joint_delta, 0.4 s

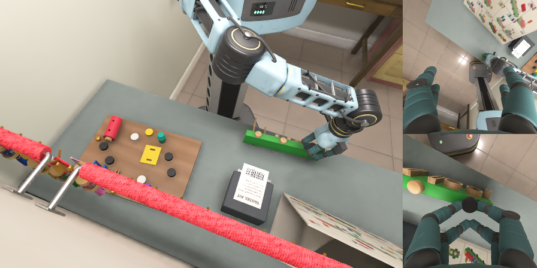R joints 86 -2 -103 63 92 -76 -15, 489 63 855, 0 0 -100, 16 99 0, 20, tips 19 -18 130, 19 18 130, -19 5 127, -19 -5 127. L joints 139 12 -138 41 -36 108 -73, 538 207 1262, 0 0 -100, 0 -100 0, 112, tips 19 66 131, 19 -66 131, -19 -66 131, -19 66 131. Torso joints 685. Base. Camera 694 -369 1463, -49 14 -86, 23 97 3

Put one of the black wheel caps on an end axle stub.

R488496491492490511500485t500520492i500469485m500484490r500516490 L492494500483500506494500 T499 B500500500
